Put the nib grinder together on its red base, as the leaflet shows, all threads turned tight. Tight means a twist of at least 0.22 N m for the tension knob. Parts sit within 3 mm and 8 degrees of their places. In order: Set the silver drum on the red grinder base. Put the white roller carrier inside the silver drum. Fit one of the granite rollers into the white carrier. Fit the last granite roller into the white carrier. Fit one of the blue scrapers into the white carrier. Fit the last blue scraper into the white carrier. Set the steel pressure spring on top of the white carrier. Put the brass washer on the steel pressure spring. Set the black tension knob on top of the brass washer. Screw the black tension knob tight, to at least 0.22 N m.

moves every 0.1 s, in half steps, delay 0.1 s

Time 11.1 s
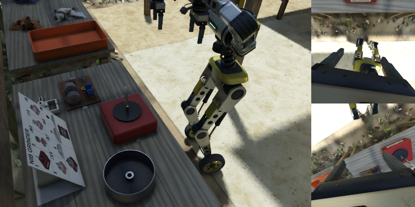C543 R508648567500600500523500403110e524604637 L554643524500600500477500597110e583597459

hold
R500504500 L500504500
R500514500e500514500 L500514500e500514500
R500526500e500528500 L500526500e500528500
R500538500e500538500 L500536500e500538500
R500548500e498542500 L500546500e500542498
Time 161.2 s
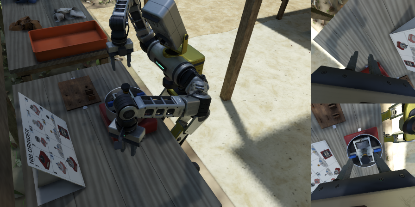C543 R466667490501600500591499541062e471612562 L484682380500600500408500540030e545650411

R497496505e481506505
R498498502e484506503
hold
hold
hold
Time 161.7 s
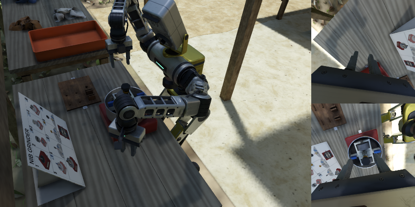C543 R466666492501600500591499541062e467613564 L484682380500600500408500540030e545650411

hold
hold
hold
hold
hold
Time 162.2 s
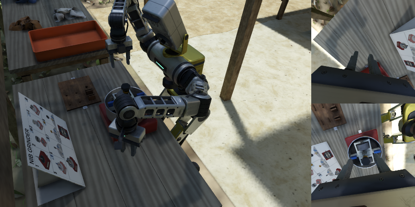C543 R466666492501600500591499541062e467613564 L484682380500600500408500540030e545650411

hold
hold
hold
hold
hold
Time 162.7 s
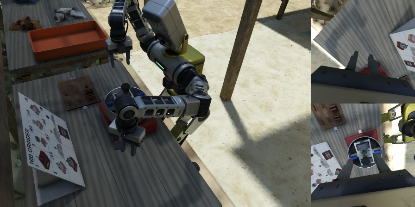C543 R466666492501600500591499541062e467613564 L484682380500600500408500540030e545650411

done
